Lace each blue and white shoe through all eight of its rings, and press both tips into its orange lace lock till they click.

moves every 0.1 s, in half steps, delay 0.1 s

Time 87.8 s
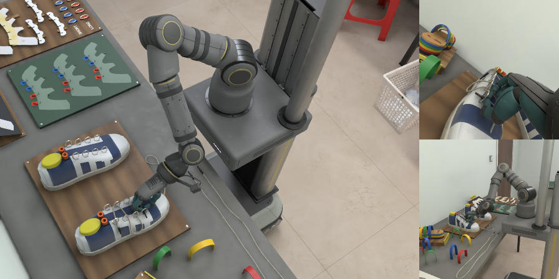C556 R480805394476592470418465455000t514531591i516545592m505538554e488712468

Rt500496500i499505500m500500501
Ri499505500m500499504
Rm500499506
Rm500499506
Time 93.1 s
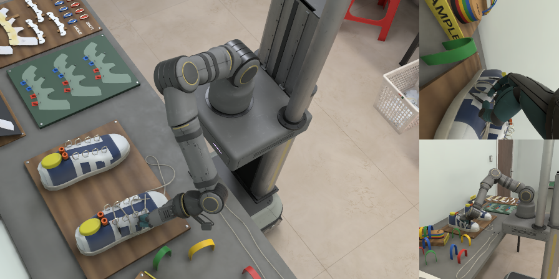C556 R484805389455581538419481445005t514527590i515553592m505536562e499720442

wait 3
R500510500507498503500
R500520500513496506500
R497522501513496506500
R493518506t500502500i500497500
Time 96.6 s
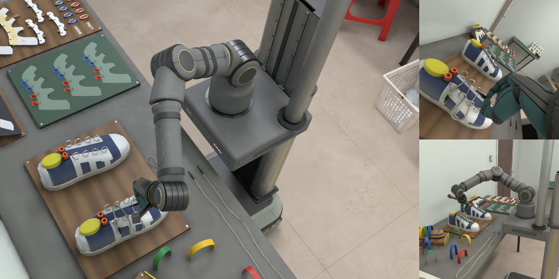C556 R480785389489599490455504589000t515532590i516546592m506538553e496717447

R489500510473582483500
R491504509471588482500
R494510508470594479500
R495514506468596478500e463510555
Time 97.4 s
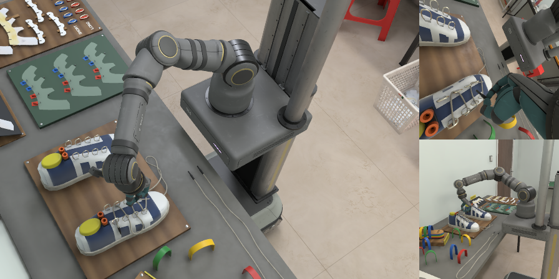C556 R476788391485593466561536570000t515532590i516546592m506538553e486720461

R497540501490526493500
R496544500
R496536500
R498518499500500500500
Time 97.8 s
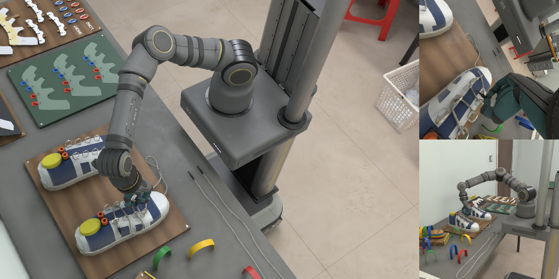C556 R476794390482591463577537552000t515532590i516546592m506538553e484721465

hold
hold
hold
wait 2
R495510502508500506500
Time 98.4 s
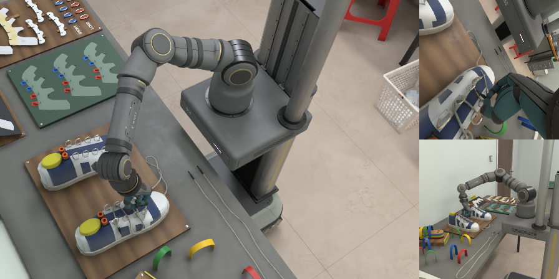C556 R476796390482591463577537552000t515532590i516546592m506538553e483723465

R491520505518502513500
R489522510522504515500
R486516516522506515500
R484512519520508514500
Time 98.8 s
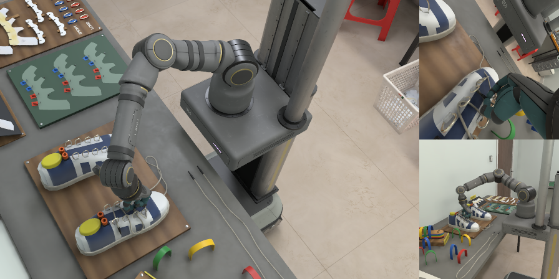C556 R475799391477593470575537555000t515532590i516546592m506538553e484723461

R484514519518508513500
R487512514516508512500
R489510510513508510500t500505498i501495497
R493506506510504507500t500502499i500498499
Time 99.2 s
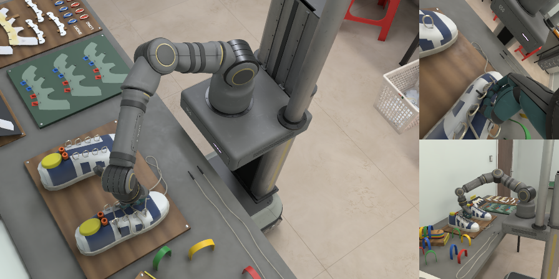C556 R472802395468593483575536555000t515532590i516546592m506538553e486723458

Rt500499500i500501500
R499500502502500501500t500498500
Rt500498500i500502500
Rt500496500i499504500m500500501
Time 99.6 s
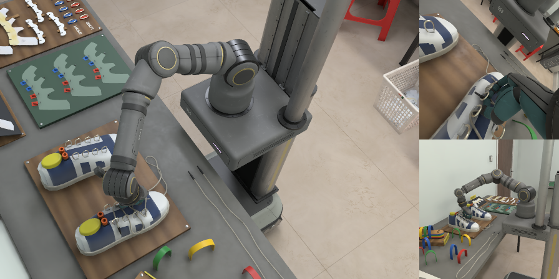C556 R471802395465593486575536555000t515531590i516547592m506538553e486723456

Ri499505500m500499504
Rt500497500m500498506
Rm500499506
Rm500500505
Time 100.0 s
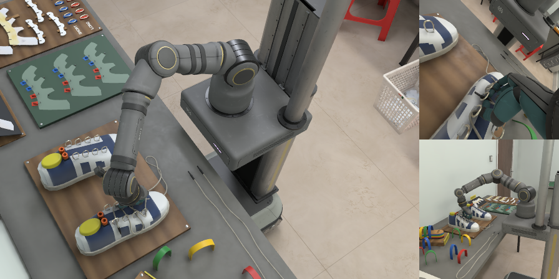C556 R471802395465593486575536555003t515528590i515551592m506536557e486723456

R501496503m500501504
R507484503496500498500m500500502
R512470508490496493500m500500502
R511462514468488478500
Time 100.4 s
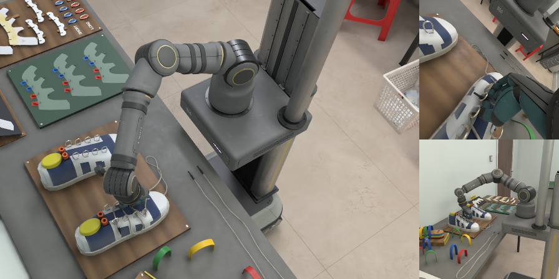C556 R472801395466593485575537555004t515527590i515552592m506536562e486723457

R502466523445480461500
R490478531432474452500
R479492535430472452500
R472512531435472459500
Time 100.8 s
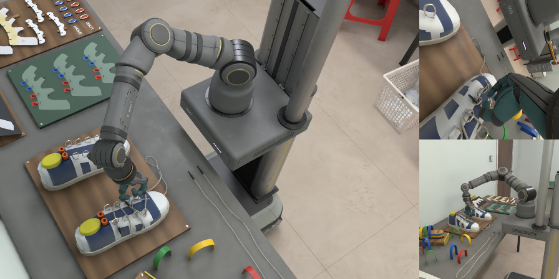C556 R473796398489589455577536553004t515527590i515552592m506536563e482721472

R469528523445476466500e469592576
R478526514466484478500e480576543
R488516507
R496504503495498497500
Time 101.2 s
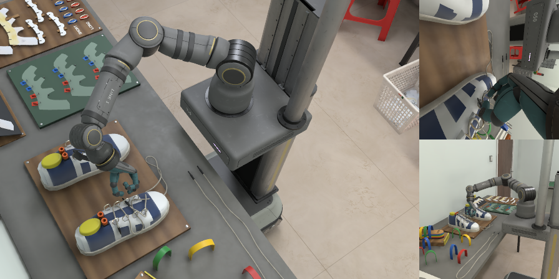C556 R469799401512572431577537552004t515527590i515552592m506536563e477734486

hold
R500500500500500500500
hold
hold
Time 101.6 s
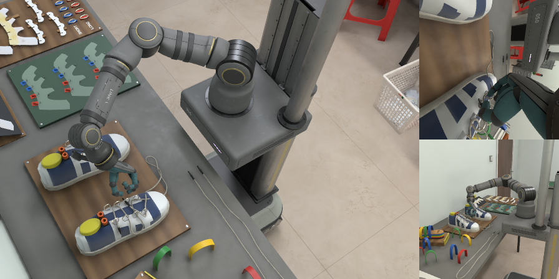C556 R469799401513571431577537552004t515527590i515552592m506536563e476736487

hold
hold
R496508494505484504500
R495516487510470507500
R495522482510472507500
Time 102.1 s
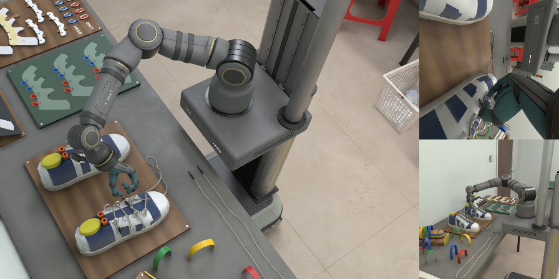C556 R469800401515572432574537556004t515527590i515552592m506536563e476736486

R499518484t500502500i500497500
R502512492502496501500t500505500i501495500
R502504496i501495500
Ri501495500
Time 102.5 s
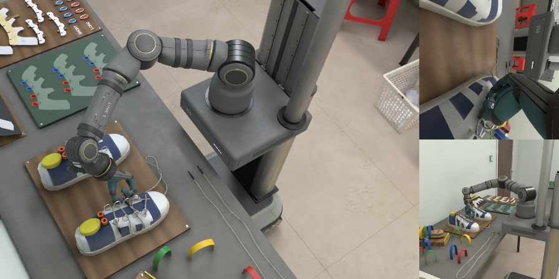C556 R469803398520575437568536564002t515529590i515550592m506536563e476738479

Rt500503500i500495500
Rt500503500i500495499
Rt500500499i500499499
Rt501502498i501497498m500500498
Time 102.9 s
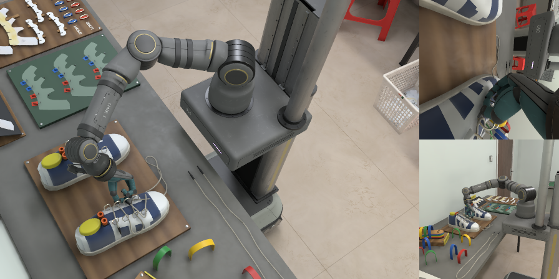C556 R469803398520575437568536564000t514532591i516545592m506536563e476738478

Rt501505496i501495496m500500497
hold
R499500502t501506497i501494496m500500497
R497504507499504497500i501494497m500500497
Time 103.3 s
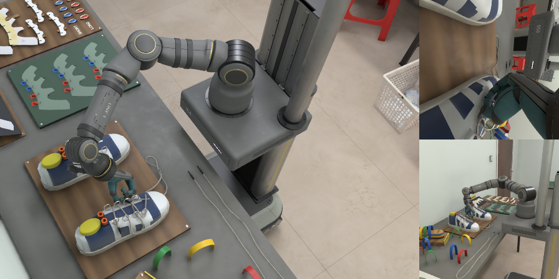C556 R469803398520575437568536564000t515533589i516544591m506536560e476738478

R493508514497510492500
R491512515496514489500m500500497
R492516516495516487500
R494520513497514488500
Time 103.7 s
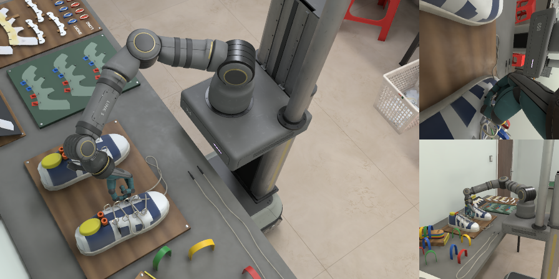C556 R468805400519573435573534560000t515533589i516543591m506536557e475740481

R498520510497514488500t500505498i501496498m500500498
R497514505t500502499i500498499m499500500
Rt500499500i500501500m500500501
Ri500501500
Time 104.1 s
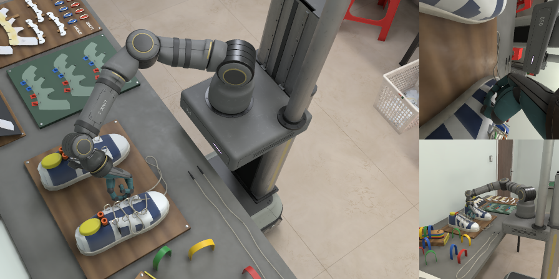C556 R467808402519571432579530554000t515532590i516544592m505536555e475743484

Rt501498500i500502500
Rt500497500i499503500
Rt500495500i499506500m500500501
Rt499497500i499506500m500500503
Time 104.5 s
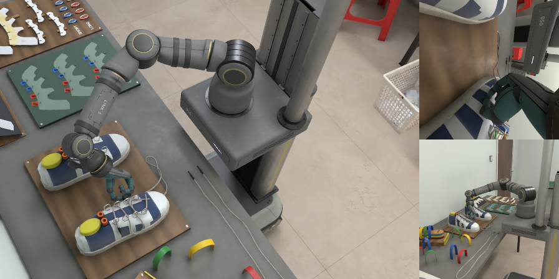C556 R467808402519571432579530554000t515530590i516546591m506536556e475743484

Rt500498501m500500504
Rm499500504
R499498502m499500503
R498490508
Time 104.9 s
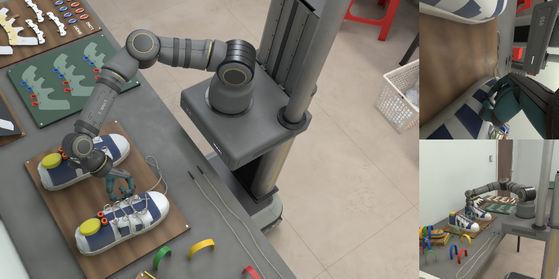C556 R467808402519571432579530554004t515527590i515551592m505536560e475743484

R498480514
R504470506m500500501
R510466493e502490505
R510476487
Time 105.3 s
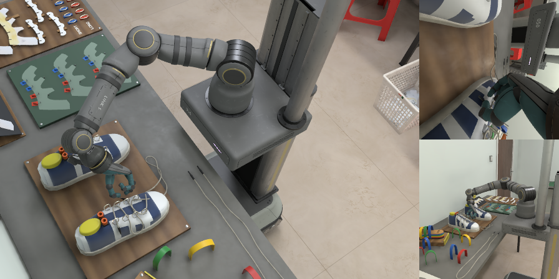C556 R467804403519571432579530554004t515527591i515552592m505536562e475741485

hold
R501496498
hold
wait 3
R506508496508506502500
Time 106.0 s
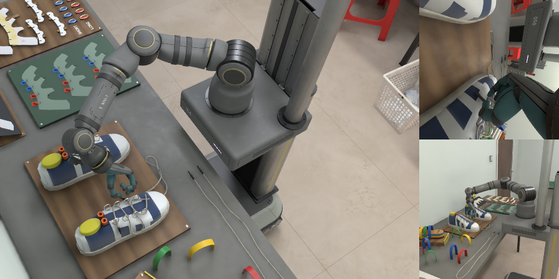C556 R468802401519571432579530554004t515527591i515552592m505536562e475741485

R510514493514510504500
R510518489
R505514489t500502500i500497500
R502510492502502501500t500505500i501495500
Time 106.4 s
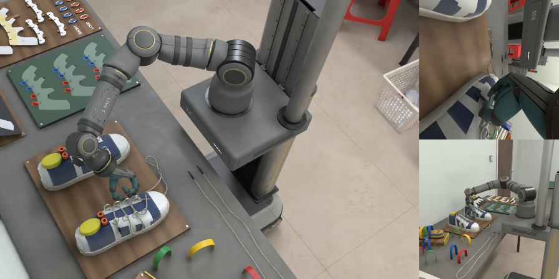C556 R469804400515575436581528552004t515527591i515552592m505536562e475740484

hold
Rt500504500i500500501
Rt500503500i500502500
Rt500501500
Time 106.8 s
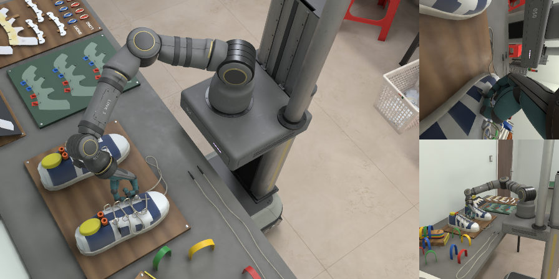C556 R469805400514575436581528552000t515532591i516548591m505536562e475740483

Rt500500499i500497499
Rt500502497i500494498m500500498
R500500500502500501500t501504497i501493497m500500497
R492492507514500502500t500502498i500497499
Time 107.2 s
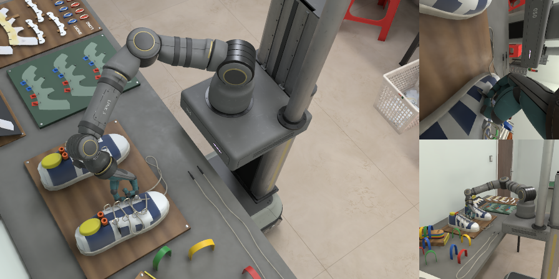C556 R469805400514575436581528552000t515532589i516547590m505536561e475740483

R485482517527502504500m500500497
R477472529539506512500t500503499i500497499
R471464537546510519500i501496499m500500497
R465458550550512530500t501504498i501496498
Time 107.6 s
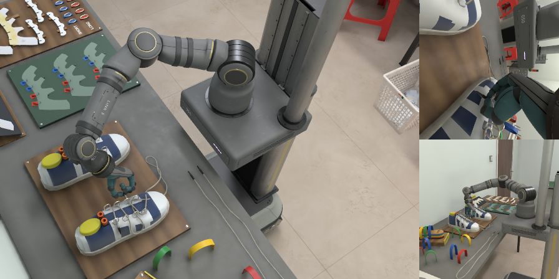C556 R467803403510585449581523554000t515532589i516546591m505536558e476737479

R459450558552514535500t501506498i501495498m500500497
R452448568546514535500i501494497
R446446576539512529500m500500498
R440448586529510523500m500501498
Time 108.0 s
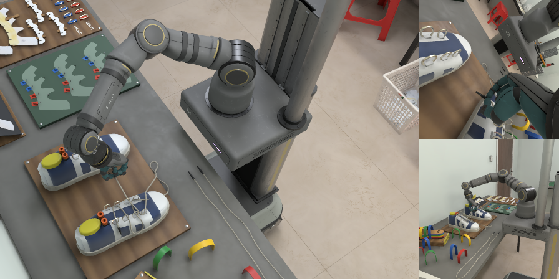C556 R459795414489596475581524554000t515533590i516546591m505536555e480726476

R435448596523506517500t501506497
R433448601517504515500
R435450602513504510500
R440454595e510484540
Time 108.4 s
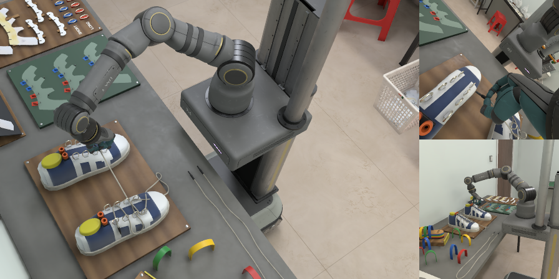C556 R447786431477597488580526554000t515533590i516546591m505537553e483719480

R445458585505502504500e505492536
R453464571
R462470557
R477482535
